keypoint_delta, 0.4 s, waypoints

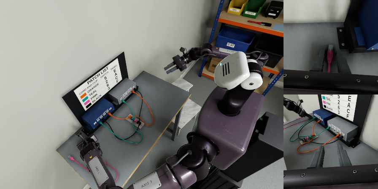R 131 731 827, -88 39 -28, -30 0 95, 30. L -416 940 431, -48 71 51, 72 -1 69, 26. Base. Camera 965, -4 76 64, 100 6 0

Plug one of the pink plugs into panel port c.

R500500500 L498510503482500482519500518 B500500500
